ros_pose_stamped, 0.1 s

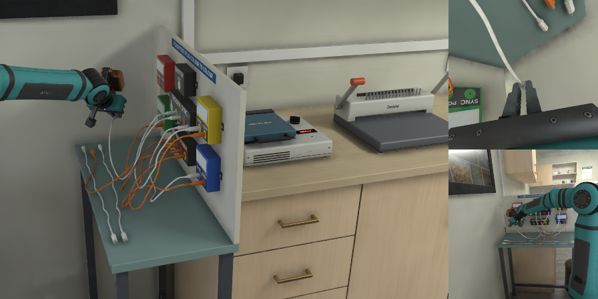R 724 154 136, 68 35 -65, -46 89 0, 10. Base. Camera -421 -1255 797, 71 58 -40, 65 -76 3
pose: {position: {x: 0.7236, y: 0.1543, z: 0.1363}, orientation: {x: -0.217, y: 0.881, z: 0.101, w: 0.408}}
gripper: {position: 0.0103}
base: {forward: 0.0000, left: 0.0000, turn_left: 0.000}

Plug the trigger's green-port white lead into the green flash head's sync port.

pose: {position: {x: 0.7246, y: 0.1463, z: 0.1440}, orientation: {x: -0.135, y: 0.897, z: 0.063, w: 0.415}}
gripper: {position: 0.0000}
base: {forward: 0.0001, left: -0.0001, turn_left: 0.000}
